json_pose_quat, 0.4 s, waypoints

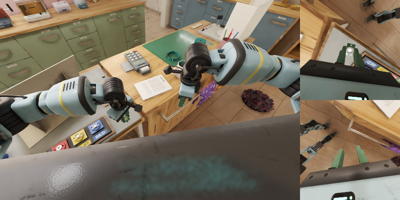R 376 -195 189, 0 0 -100, 91 -42 0, 38. L 380 69 91, 1 -1 -100, -77 64 -1, 23. Base. Head -9 54. Camera 104 -11 599, 58 -9 -81, -16 -99 0
{"right": {"position": [0.376, -0.195, 0.189], "rotation": [0.002, -0.842, -0.540, -0.001], "gripper": 0.038}, "left": {"position": [0.380, 0.069, 0.091], "rotation": [0.004, -0.423, 0.906, -0.005], "gripper": 0.023}, "base": [0.000, 0.000, 0.000], "head": [-0.157, 0.944]}

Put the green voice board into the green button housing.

{"right": {"position": [0.376, -0.195, 0.192], "rotation": [0.002, -0.842, -0.540, 0.000]}, "left": {"position": [0.378, 0.045, 0.125], "rotation": [0.002, -0.532, 0.847, -0.004], "gripper": 0.013}}
